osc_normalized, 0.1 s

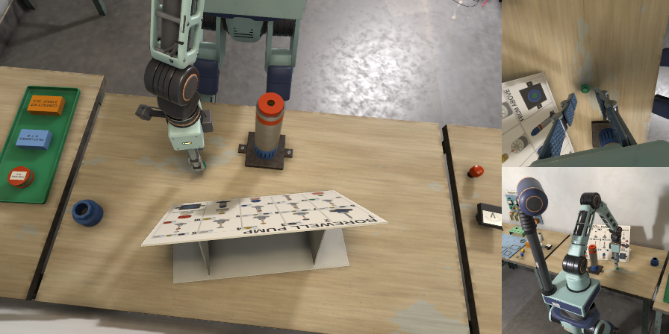R 472 -61 74, 0 0 -100, -98 -21 0, 44. Base. Camera 799 93 784, -40 -3 -92, -10 99 1

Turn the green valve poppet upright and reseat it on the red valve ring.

[-0.002, 0.003, -0.060, 0.000, 0.000, 0.000, 0.63, 0.000, 0.000, 0.000]
